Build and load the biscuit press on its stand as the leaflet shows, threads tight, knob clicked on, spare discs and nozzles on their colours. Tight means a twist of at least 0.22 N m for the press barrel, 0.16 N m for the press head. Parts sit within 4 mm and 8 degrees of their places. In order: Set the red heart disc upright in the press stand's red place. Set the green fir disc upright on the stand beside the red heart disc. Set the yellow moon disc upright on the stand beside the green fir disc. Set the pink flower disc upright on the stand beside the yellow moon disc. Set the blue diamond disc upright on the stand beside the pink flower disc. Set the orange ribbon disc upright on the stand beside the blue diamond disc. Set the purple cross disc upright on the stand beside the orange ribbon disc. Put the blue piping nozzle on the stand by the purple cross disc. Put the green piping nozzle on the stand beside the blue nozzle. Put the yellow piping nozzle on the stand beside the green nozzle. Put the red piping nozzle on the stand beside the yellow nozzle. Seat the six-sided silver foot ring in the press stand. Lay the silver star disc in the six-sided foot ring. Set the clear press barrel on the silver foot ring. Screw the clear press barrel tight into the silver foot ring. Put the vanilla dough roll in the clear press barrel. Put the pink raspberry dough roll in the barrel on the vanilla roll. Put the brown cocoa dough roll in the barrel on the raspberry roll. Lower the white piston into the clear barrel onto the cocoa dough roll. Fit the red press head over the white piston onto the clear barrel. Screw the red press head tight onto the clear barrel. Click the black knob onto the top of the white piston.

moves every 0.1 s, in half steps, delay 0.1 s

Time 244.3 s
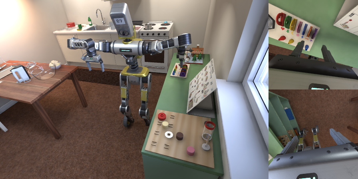C536 R410634508500600500405500532110e359592557 L596675572507600499477500403060e579590509

hold
hold
B501500500
B504500500
B509500500
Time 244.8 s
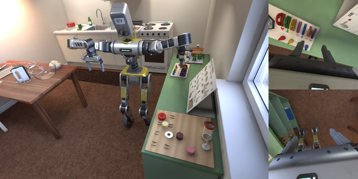C536 R410634508500600500405500532110e359592557 L596675572507600499477500403060e578590508

B516500500
B523500500
B530500501
B536500501
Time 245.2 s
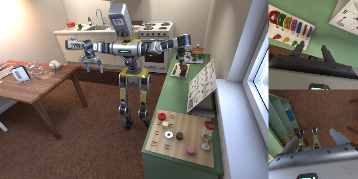C536 R408634500500600500405500532110e357592551 L594675564507600499478500403060e576590502

B541500501
B546500500
B552500500
B557500501
